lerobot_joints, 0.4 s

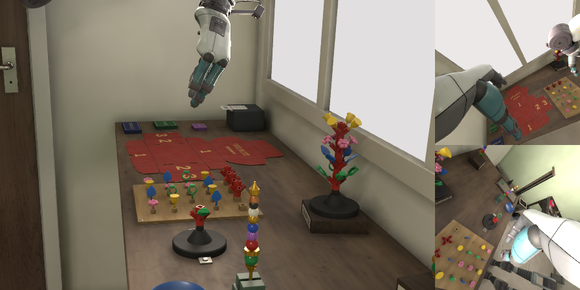R joints 117 22 -114 79 -72 105 -39, 701 -100 258, -34 24 -91, -14 -97 -21, 9, tips 22 37 153, 24 79 155, 9 55 93. L joints 90 52 -37 121 67 -110 51, 610 251 537, 0 0 -100, -100 0 0, 119, tips 22 14 152, 30 -130 154, 6 -130 154. Torso joints 528. Camera 481 -1182 463, 23 93 -27, 97 -24 2
{"right_j1.pos": 117.4, "right_j2.pos": 21.6, "right_j3.pos": -114.1, "right_j4.pos": 78.8, "right_j5.pos": -72.4, "right_j6.pos": 104.8, "right_j7.pos": -38.7, "right_grip.pos": 8, "right_thumb_x.pos": 21.7, "right_thumb_y.pos": 37.1, "right_thumb_z.pos": 153.0, "right_index_x.pos": 23.7, "right_index_y.pos": 78.7, "right_index_z.pos": 154.7, "right_middle_x.pos": 8.5, "right_middle_y.pos": 54.7, "right_middle_z.pos": 93.2, "left_j1.pos": 89.9, "left_j2.pos": 52.1, "left_j3.pos": -37.3, "left_j4.pos": 121.1, "left_j5.pos": 67.1, "left_j6.pos": -109.8, "left_j7.pos": 50.6, "left_grip.pos": 100, "left_thumb_x.pos": 21.5, "left_thumb_y.pos": 13.6, "left_thumb_z.pos": 151.9, "left_index_x.pos": 29.9, "left_index_y.pos": -129.6, "left_index_z.pos": 153.6, "left_middle_x.pos": 5.8, "left_middle_y.pos": -130.1, "left_middle_z.pos": 154.5, "t1.pos": 527.7}

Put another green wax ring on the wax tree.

{"right_j1.pos": 113.7, "right_j2.pos": 10.0, "right_j3.pos": -121.3, "right_j4.pos": 70.2, "right_j5.pos": -72.6, "right_j6.pos": 104.4, "right_j7.pos": -35.5, "right_grip.pos": 8, "right_thumb_x.pos": 21.6, "right_thumb_y.pos": 36.9, "right_thumb_z.pos": 153.1, "right_index_x.pos": 23.7, "right_index_y.pos": 79.0, "right_index_z.pos": 154.9, "right_middle_x.pos": 8.5, "right_middle_y.pos": 54.7, "right_middle_z.pos": 93.4, "left_j1.pos": 90.2, "left_j2.pos": 52.0, "left_j3.pos": -37.3, "left_j4.pos": 121.1, "left_j5.pos": 67.1, "left_j6.pos": -110.0, "left_j7.pos": 50.7, "left_grip.pos": 100, "left_thumb_x.pos": 21.5, "left_thumb_y.pos": 13.6, "left_thumb_z.pos": 151.9, "left_index_x.pos": 29.9, "left_index_y.pos": -129.6, "left_index_z.pos": 153.6, "left_middle_x.pos": 5.8, "left_middle_y.pos": -130.1, "left_middle_z.pos": 154.5, "t1.pos": 526.7}
